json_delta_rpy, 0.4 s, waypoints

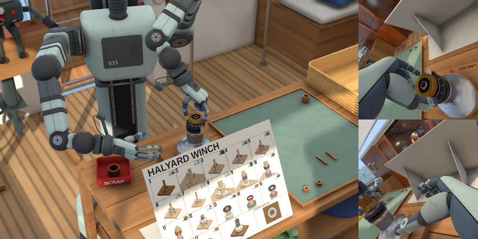R 562 29 161, -38 91 -13, 92 38 0, 80, tips 13 -7 104, 18 85 105, 3 86 105, -10 86 102. L 496 186 189, 0 -1 -100, -60 -80 1, 37, tips 12 -5 104, 12 -73 106, 6 -37 62, -8 -34 55. Base. Camera 1838 -141 1172, -79 16 -59, 20 98 0

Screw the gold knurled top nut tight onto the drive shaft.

{"right": {"position": {"x": 0.4, "y": -1.0, "z": -0.1}, "rotation": {"roll": -0.1, "pitch": 0.0, "yaw": 0.0}, "thumb": {"thumb_x": 0.1, "thumb_y": 0.1, "thumb_z": 0.1}, "index": {"index_x": 0.0, "index_y": 0.1, "index_z": 0.2}, "middle": {"middle_x": 0.0, "middle_y": 0.5, "middle_z": 0.0}, "ring": {"ring_x": 0.3, "ring_y": 0.5, "ring_z": 0.1}}, "left": {"position": {"x": 0.9, "y": -1.1, "z": 2.0}, "rotation": {"roll": 0.3, "pitch": 0.0, "yaw": 33.0}, "thumb": {"thumb_x": 0.0, "thumb_y": -0.3, "thumb_z": 0.0}, "index": {"index_x": 0.0, "index_y": -0.5, "index_z": 0.0}, "middle": {"middle_x": 0.0, "middle_y": 0.0, "middle_z": 0.1}, "ring": {"ring_x": 0.0, "ring_y": 0.0, "ring_z": 0.1}}}
